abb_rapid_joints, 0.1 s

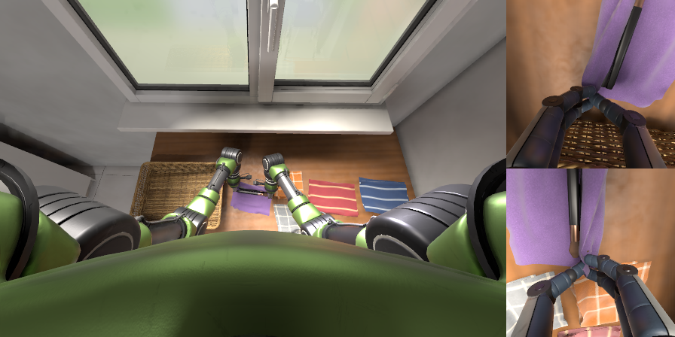R joints -23 -1 76 14 -107 23, 348 -85 46, 7 0 -100, 100 0 7, 0, tips 0 -13 143, 12 0 145, -12 -3 144. L joints -20 2 72 12 -108 21, 376 91 49, 7 0 -100, -100 0 -7, 0, tips 0 7 145, 12 -1 146, -12 -2 147. Torso joints 786. Base. Head 0 69. Camera 89 0 1016, 36 0 -93, 0 -100 0
T_ROB_R: MoveAbsJ [-22.9,-1.4,75.7,13.9,-107.3,23.2], vmax, fine, tool0;
T_ROB_R: g_MoveTo 0.0;
T_ROB_R: Set_thumb [0.0,-13.0,143.2];
T_ROB_R: Set_index [11.5,-0.5,145.0];
T_ROB_R: Set_middle [-11.5,-2.6,144.4];
T_ROB_L: MoveAbsJ [-20.3,2.3,72.1,12.4,-108.2,20.6], vmax, fine, tool0;
T_ROB_L: g_MoveTo 0.0;
T_ROB_L: Set_thumb [0.0,6.9,144.9];
T_ROB_L: Set_index [11.5,-1.3,145.6];
T_ROB_L: Set_middle [-11.5,-2.0,147.1];
Set_torso [786.3];
Set_base [0.0,0.0,0.0];
Set_head [0.0,68.7];

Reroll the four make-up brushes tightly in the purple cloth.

T_ROB_R: MoveAbsJ [-22.9,-1.7,75.8,13.8,-107.1,23.2], vmax, fine, tool0;
T_ROB_R: Set_thumb [0.0,2.8,136.3];
T_ROB_R: Set_index [11.5,-13.7,137.7];
T_ROB_R: Set_middle [-11.5,-13.5,137.6];
T_ROB_L: MoveAbsJ [-20.4,2.2,72.2,12.4,-108.1,20.7], vmax, fine, tool0;
T_ROB_L: g_MoveTo 0.1;
T_ROB_L: Set_thumb [0.0,-14.2,133.1];
T_ROB_L: Set_index [11.5,12.8,138.1];
T_ROB_L: Set_middle [-11.5,16.2,137.5];
